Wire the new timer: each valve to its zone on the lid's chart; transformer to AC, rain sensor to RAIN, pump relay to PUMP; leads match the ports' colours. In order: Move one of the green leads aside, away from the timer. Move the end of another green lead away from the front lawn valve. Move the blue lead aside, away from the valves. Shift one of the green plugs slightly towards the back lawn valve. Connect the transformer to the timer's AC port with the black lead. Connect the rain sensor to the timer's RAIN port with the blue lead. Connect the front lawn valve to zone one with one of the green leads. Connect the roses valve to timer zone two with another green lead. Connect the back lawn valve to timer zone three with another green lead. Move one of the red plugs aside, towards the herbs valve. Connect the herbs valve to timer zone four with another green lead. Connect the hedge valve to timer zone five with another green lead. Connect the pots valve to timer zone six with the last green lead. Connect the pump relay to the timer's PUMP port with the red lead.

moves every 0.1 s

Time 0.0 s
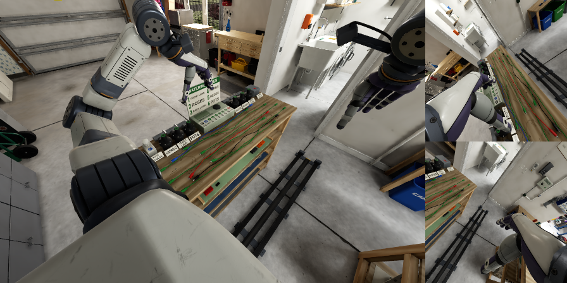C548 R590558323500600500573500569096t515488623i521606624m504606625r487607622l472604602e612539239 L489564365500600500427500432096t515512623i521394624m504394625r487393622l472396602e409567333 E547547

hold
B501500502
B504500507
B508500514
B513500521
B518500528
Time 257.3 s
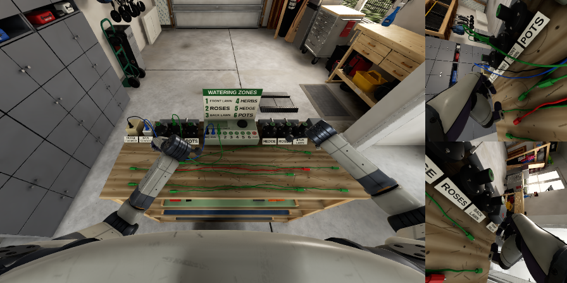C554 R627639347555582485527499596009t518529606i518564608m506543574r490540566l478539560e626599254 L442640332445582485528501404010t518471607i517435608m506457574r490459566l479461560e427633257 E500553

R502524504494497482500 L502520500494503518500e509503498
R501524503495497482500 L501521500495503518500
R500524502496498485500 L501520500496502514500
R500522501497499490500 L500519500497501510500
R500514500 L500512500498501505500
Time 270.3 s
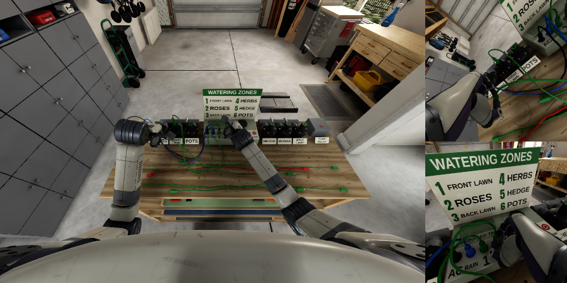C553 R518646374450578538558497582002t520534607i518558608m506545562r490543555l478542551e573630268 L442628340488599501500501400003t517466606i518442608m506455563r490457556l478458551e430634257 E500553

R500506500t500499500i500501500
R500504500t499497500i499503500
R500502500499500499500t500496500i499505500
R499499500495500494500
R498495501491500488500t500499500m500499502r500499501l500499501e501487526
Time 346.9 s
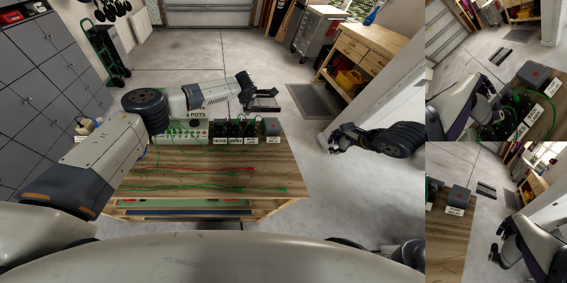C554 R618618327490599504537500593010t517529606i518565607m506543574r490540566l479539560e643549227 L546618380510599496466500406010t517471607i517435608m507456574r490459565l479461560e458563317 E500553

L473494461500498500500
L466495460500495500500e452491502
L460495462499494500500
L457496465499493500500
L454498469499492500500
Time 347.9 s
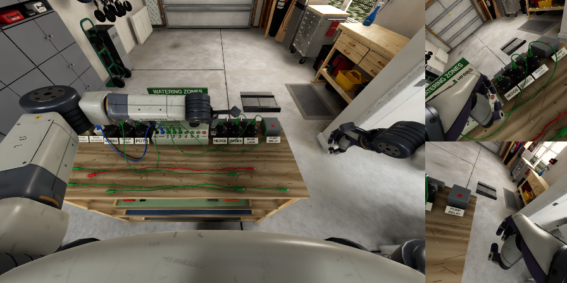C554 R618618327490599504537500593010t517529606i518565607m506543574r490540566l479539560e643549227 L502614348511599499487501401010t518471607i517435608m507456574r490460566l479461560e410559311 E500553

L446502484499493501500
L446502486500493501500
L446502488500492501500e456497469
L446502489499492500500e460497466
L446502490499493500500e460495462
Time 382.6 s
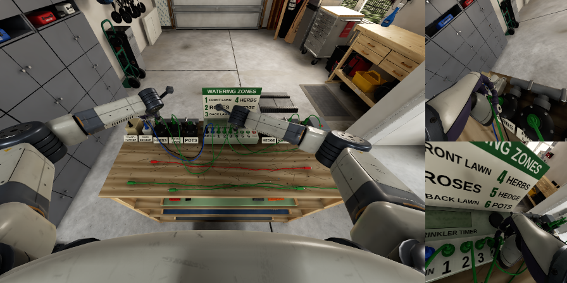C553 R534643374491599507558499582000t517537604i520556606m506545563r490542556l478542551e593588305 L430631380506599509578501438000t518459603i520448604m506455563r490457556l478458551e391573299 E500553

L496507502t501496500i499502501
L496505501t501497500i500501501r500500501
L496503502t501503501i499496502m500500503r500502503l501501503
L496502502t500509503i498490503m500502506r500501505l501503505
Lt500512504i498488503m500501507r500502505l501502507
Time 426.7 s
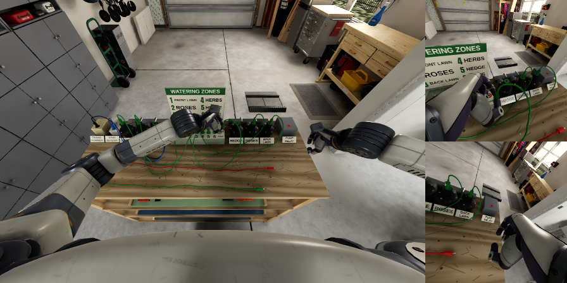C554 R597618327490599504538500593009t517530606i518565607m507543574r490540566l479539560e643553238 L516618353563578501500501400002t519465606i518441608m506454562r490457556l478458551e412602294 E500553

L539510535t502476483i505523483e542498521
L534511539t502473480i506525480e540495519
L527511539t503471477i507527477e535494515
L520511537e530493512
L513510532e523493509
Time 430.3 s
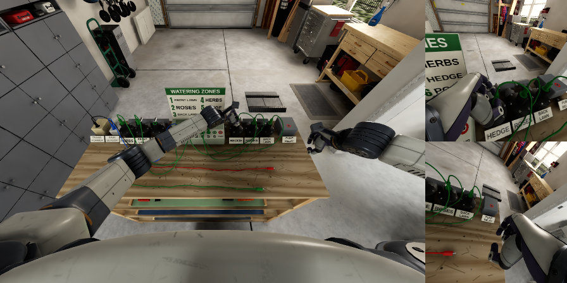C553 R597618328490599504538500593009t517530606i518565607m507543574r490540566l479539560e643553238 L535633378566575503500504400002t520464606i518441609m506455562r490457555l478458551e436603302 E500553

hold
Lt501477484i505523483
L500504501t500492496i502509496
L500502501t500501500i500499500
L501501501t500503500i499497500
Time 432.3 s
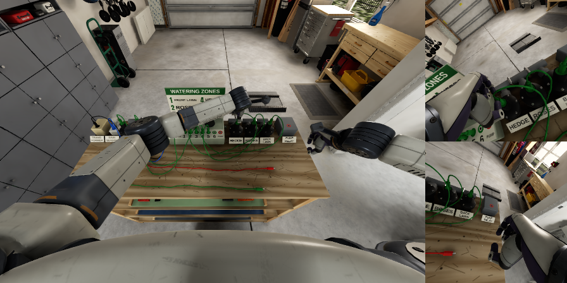C554 R597618327490599504538500593009t517530606i518565607m507543574r490540566l479539560e643553238 L534627378511599501501501400008t518470606i518436608m506457574r490460566l478460558e455582313 E500553

hold
L502501500499501500500
L503501500499501501500t500495500i501505500e502493502
hold
Li501505500
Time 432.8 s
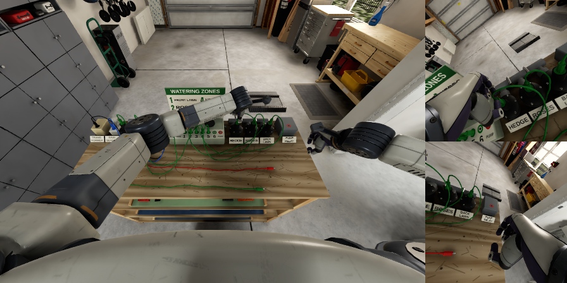C554 R597618327490599504538500593009t517530606i518565607m507543574r490540566l479539560e643553238 L534628378510599500500500400003t518466606i518440608m506457574r490460566l479461559e455581314 E500553

Li500503500
Li500502500
Lt500499500
Lt499501499i500502499
Lt500495496i501508496m500500498r500500498l500500499
Lt500499499i500503499m500500499r500500499l500500501
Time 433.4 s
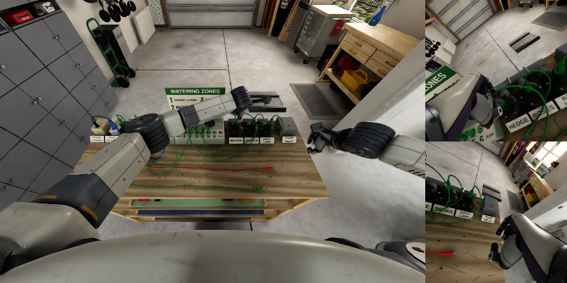C554 R597618327490599504538500593009t517530606i518565607m507543574r490540566l479539560e643553238 L534628378510599500500500400000t518463605i519446606m506457573r490460565l479461559e455581314 E500553

L498501500t501494497i501505497m500500498r500500498l500500499
L497502500t500500502i499497502m500500501r500500501l500500501e496496502
L497505500e496495502
L498507501i499495503e496495501
L499510501e500497501
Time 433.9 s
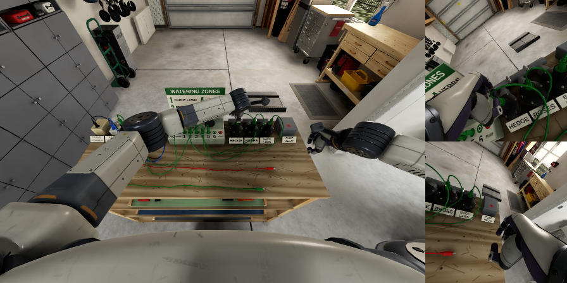C554 R597618327490599504538500593009t517530606i518565607m507543574r490540566l479539560e643553238 L534629378510599500500500400000t518463606i518443608m506457574r490460566l478461560e454579314 E500553

L500511500i500499500e500499500
L499515500e500500500
L499517500e501501500
L498517502t500499501i500502500e500502499
L498516502t500494498i501507497m500500498r500500498l501500498
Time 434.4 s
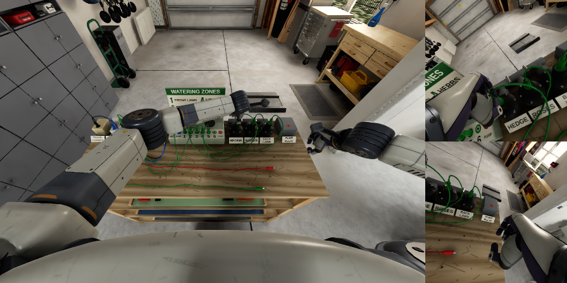C553 R597618328490599505538499593009t517530606i518565607m507543574r490540566l479539560e643553239 L534631379511599501500501400000t518463604i519443606m506457574r490460566l478461560e455577316 E500553

Lt501488495i502512495m500500497r500500497
Lt502482491i503517491m500500497l501500497
L498514502t503481490i504518490m500500497r500500497
L498510502t502481490m500500497r500500497l501500497
L498505502m500500497
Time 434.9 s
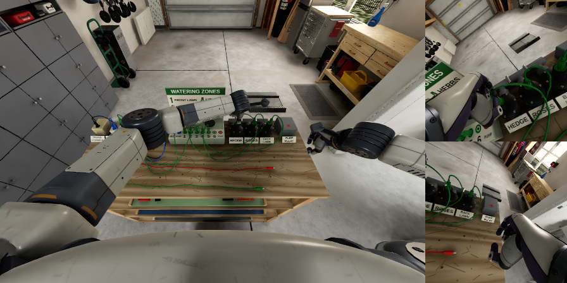C553 R597618328490599505538499593009t517530606i518565607m507543574r490540566l479539560e643553239 L534630379511599501500501400000t518463604i519443606m507456569r490460561l479461555e454577316 E500553

L498500502t502482491i503517491m500500497r500500497l500500498
L498496501499500500500t502486493i503513493
L498494501t501495497i501504497m500500501r500499500
L498494501t500501499i500498499r500500502l500500501
L494494500t500504499i500496499
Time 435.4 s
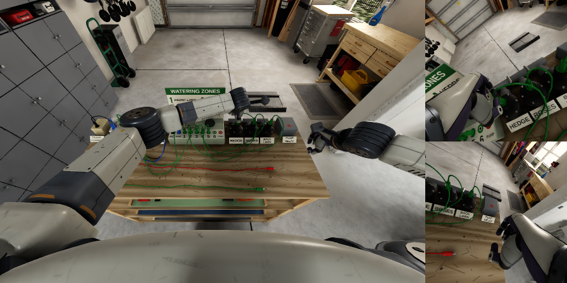C554 R597618327490599504538500593009t517530606i518565607m507543574r490540566l479539560e643553237 L533629378511599500500500400000t518462605i519445607m507457568r490460560l479461554e454576315 E500553

L488493500t499506499i499493500
L484489500t500506501i499494501m500500502r500500502l500500502
L483484500i499495501m500500504l500500503
L485479500t500503502m500500505r500500502
L487477497r500500502e484487503
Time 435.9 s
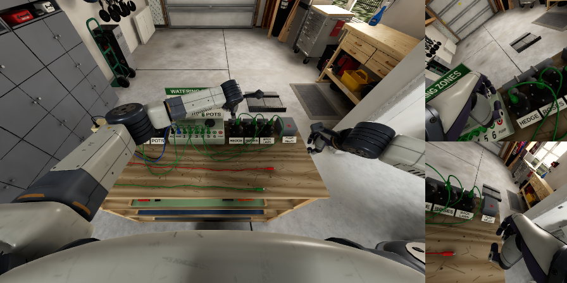C554 R597618327490599504538500593009t517530606i518565607m507543574r490540566l479539560e643553237 L526622378511599500500500400008t518469606i518436607m507457572r490460563l478461558e446574316 E500553

L487481485r500500502l500500502e479489502
L483488471
L476492463500498500500r500500502
L469493462500496500500
L463495463499494500500l501500500
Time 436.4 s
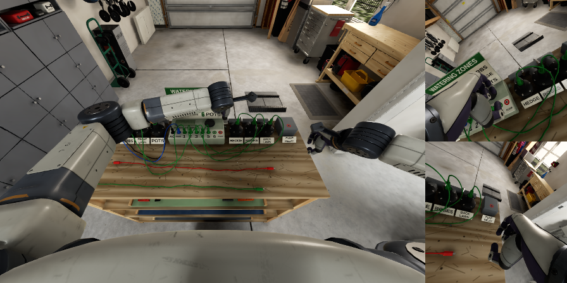C554 R597618327490599504538500593009t517530606i518565607m507543574r490540566l479539560e643553238 L514615363511599501503501400009t518470606i518436607m507457574r490460566l478461560e431572315 E500553

L459497467499494500500e460500490
L456498471499495501500e459498488
L454499474499495501500e458499485
L452501477499495500500e457501481
L451502479500494500500e456500478
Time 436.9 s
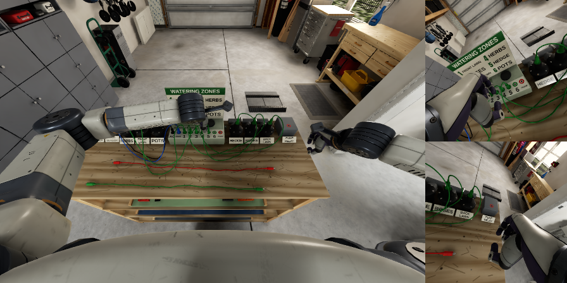C554 R597618327490599504538500593009t517530606i518565607m507543574r490540566l479539560e643553238 L491614349511599502513500401009t518470606i518436607m507457574r491460566l479461560e409572308 E500553

L450502482500494500500
L450502484499495500500
L450503486499495500500
L449503487499495501500
L449504489500495501500e462492464
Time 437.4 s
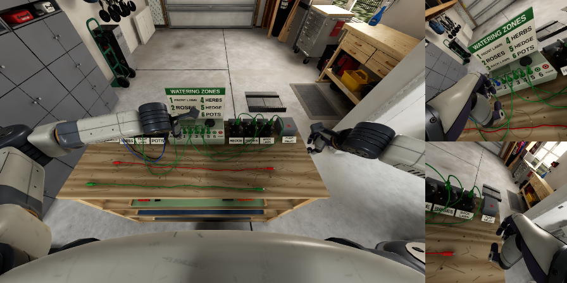C554 R597618327490599504538500593009t517530606i518565607m507543574r490540566l479539560e643553238 L467615342510599502522500402009t518470606i518436607m507457574r491460566l479461560e387572293 E500553

L449504490500495500500e463488461
L449504491500494500500
L448505491499494500500
L449505493500495500500
L449505494500495500500
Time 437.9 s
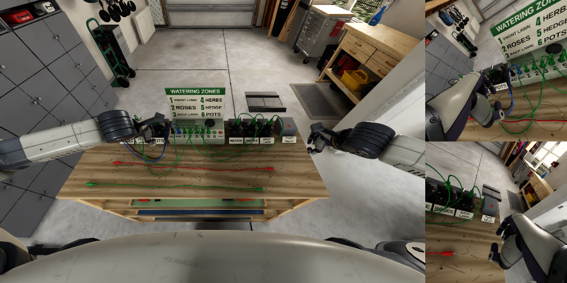C554 R597618327490599504538500593009t517530606i518565607m507543574r490540566l479539560e643553238 L441617337510599503531500405009t518470606i518436607m507457574r491460566l479461560e370566271 E500553

L453504495500495500500
L458504496500495500500
L467504497
L474504498500498501500
L485502499
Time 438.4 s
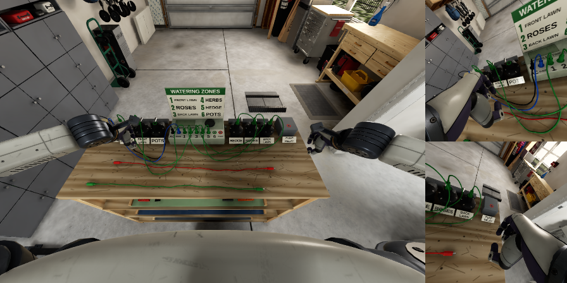C554 R597618327490599504538500593009t517530606i518565607m507543574r490540566l479539560e643553238 L420619335510599504537500407009t518470606i518436607m507457574r491460566l479461560e363561255 E500553

hold
hold
hold
B500504500
B500515500
B500531500
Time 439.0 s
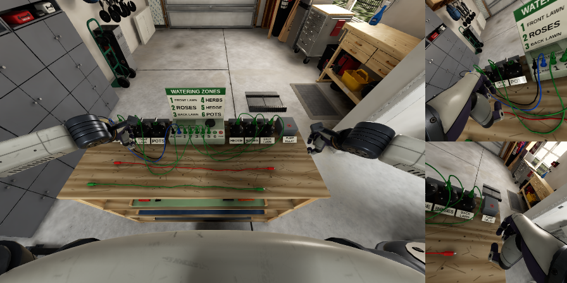C554 R596619327490599504538500593009t517530606i518565607m507543574r490540566l479539560e641553238 L419619335509600504537500407009t518470606i518436607m507457574r491460566l479461560e361561254 E500553

B500546501
B500555501
B500558501
B500554500
B500545500
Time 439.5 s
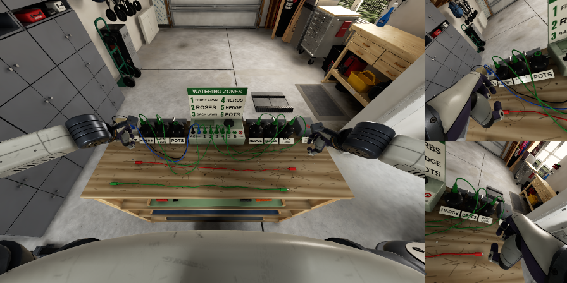C554 R597618327491599504538500593009t517530606i518565607m507543574r490540566l479539560e644553238 L420620335510599504537500407009t518470606i518436607m507457574r491460566l479461560e364561254 E500553

B500530500
B500514501
hold
hold
hold
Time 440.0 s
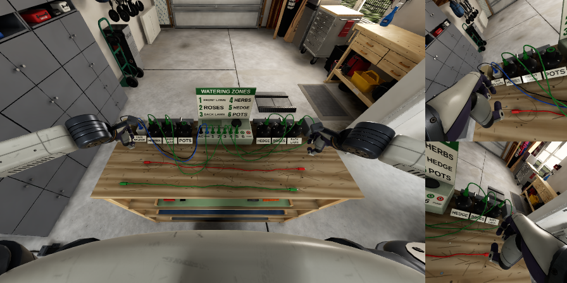C554 R597618327491599504538500593009t517530606i518565607m507543574r490540566l479539560e643553238 L420620335510599504537500407009t518470606i518436607m507457574r491460566l479461560e364561254 E500553

hold
hold
hold
hold
hold
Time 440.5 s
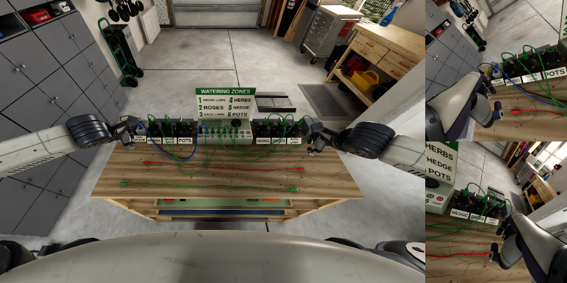C554 R597618327490599504538500593009t517530606i518565607m507543574r490540566l479539560e643553238 L420620335509599504537500407009t518470606i518436607m507457574r491460566l479461560e363561254 E500553

R502510498499498495500 L496502491499502506500
R501518496498497490500 L489505483498504511500
R499524494497496486500 L486508478497505515500
R499524493497495484500 L486508478496506517500
R499525492496494483500 L487510477496506518500
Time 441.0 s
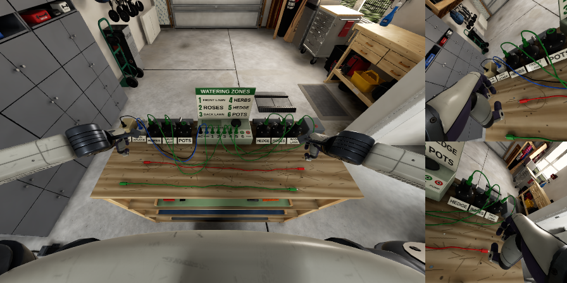C554 R598627325508600501532497595009t517530606i518565607m507543574r490540566l479539560e642560242 L414622327490600500531503405009t518470606i518436607m507457574r491460566l479461560e362560251 E500553

R499525490496495483500 L487511478496506518500
R497523488496495483500 L488512479497506517500
R496522486497495483500 L488513480497506517500
R495520485497495484500 L488516480496506517500
R494520483496495484500 L489518482496506518500
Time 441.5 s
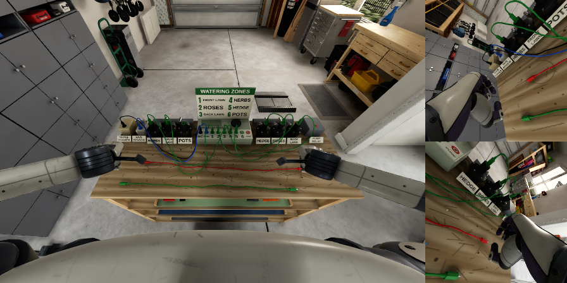C554 R598638319537593497522495597009t517530606i518565607m507543574r490540566l479539560e639572248 L406628316460592497519505402009t518470606i518436607m507457574r491460566l479461560e362562250 E500553

R494519482496494483500 L490520483496506518500
R493518481496494483500 L491521485496506518500
R492516480496495483500 L492523487497506518500
R491514480496495483500 L494524489497506518500
R491513479497495483500 L495526491496506517500
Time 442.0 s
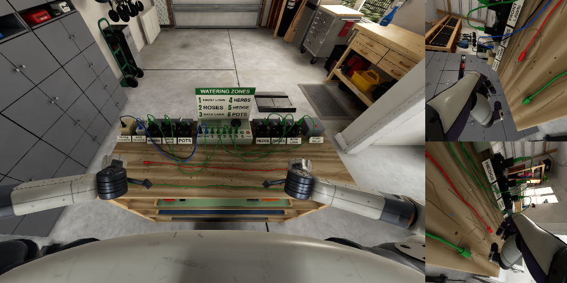C554 R595646309563578495511497599009t517530606i518565607m507543574r490540566l479539560e634586252 L401638309433574498507503400009t518470606i518436607m507457574r491460566l479461560e364570254 E500553

R491512478497495484500 L497527493496505516500e510521518
R491510479497496486500 L498526496498504512500e510518516
R492508482497497489500 L499522498499502507500
R495505489498498494500 L499514499
hold
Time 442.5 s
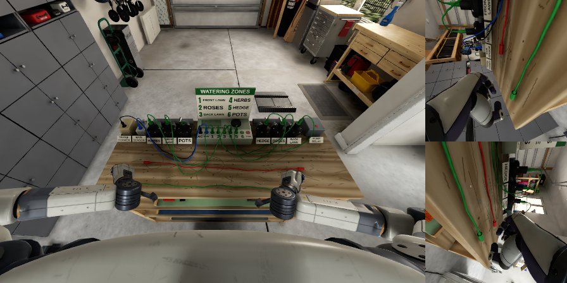C554 R591650300578563497504500600009t517530606i518565607m507543574r490540566l479539560e629596253 L399649307421561499501500400009t518470606i518436607m507457574r491460566l479461560e368578260 E500553

R500500500500500499500 L500500500500500500500
hold
hold
L500500500
hold
R500503500 L500504499
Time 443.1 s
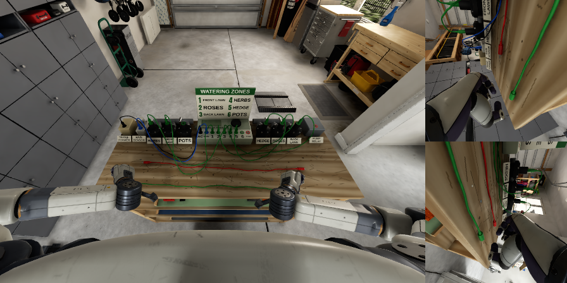C554 R591650300579561497504500600009t517530606i518565607m507543574r490540566l479539560e628596253 L399650307421561499501500400009t518470606i518436607m507457574r491460566l479461560e368578260 E500553

R499510500 L500512499
R499516499e497504502 L500518499
R499518500 L500519499
R500515500 L500516500
R500513500 L500514500500500499500
